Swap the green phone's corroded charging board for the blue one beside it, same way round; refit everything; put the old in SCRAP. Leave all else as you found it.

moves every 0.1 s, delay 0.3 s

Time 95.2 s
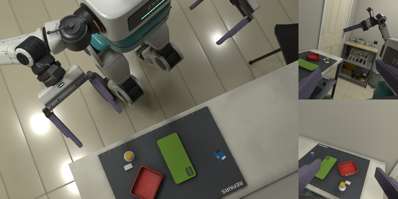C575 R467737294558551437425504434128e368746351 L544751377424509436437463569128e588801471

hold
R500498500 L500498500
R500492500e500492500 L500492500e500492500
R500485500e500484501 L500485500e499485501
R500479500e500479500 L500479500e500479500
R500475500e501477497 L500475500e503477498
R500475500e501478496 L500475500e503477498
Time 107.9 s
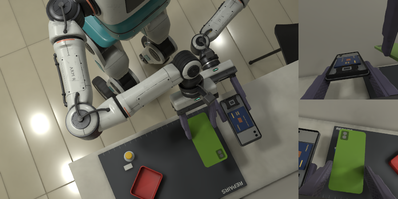C575 R538772296523583450409501459075e459721295 L571777310541501409409500459076e589768431

R477542487
R488534493
R496525498
R500516500
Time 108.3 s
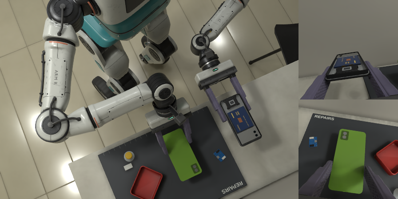C575 R522789287523583450409500459075e438728294 L571777310541501409409500459076e589768431

R501511500500500500510
R500506500501500500509
hold
hold
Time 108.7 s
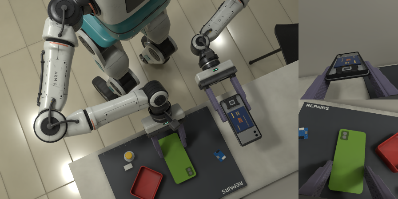C575 R520799286523583450409500459075e434733295 L571777310541501409409500459076e589768431

hold
hold
R500487500
R501473501
R506458505
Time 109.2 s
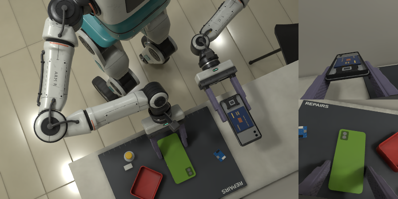C575 R520800286523584450409500459084e434733295 L571777310541501409409500459076e589768431

R514448509e519478497
R526448518499500500500e535475497
R536455526499500500460
R545466532499501500460
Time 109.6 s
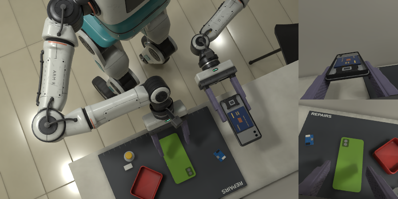C575 R522786287523584450409501459084e435729294 L571777310541501409409500459076e589768431

R550475536499501500460
R552484538
R553490538499500499462e559481525
R548497534e549482526
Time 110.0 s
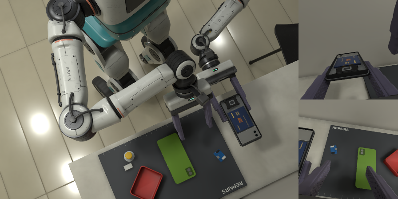C575 R539768299523583449409500459084e455720295 L571777310541501409409500459076e589769431

R541502529e540493525
R528507520
R517508512499499499500
R507505505
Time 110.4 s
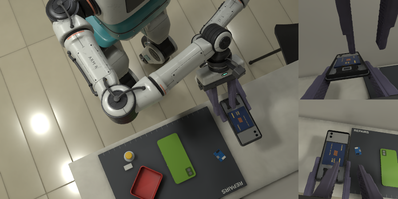C575 R561765314522583448408499460043e482713305 L571777310541501409409500459076e589768431

R502502501500500499500
hold
hold
R499507500
